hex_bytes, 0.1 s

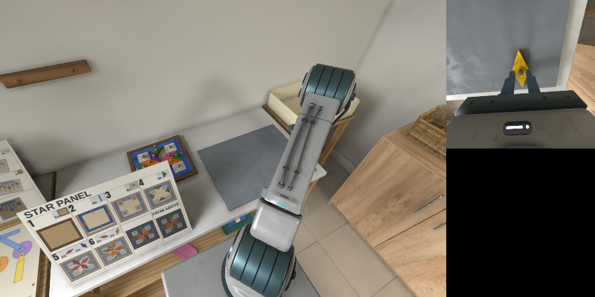R 332 752 582, 0 100 0, 90 0 43, 24. Base. Camera 797, 0 75 66, 100 0 0

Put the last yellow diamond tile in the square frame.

7FE803826800800800C8F800800800
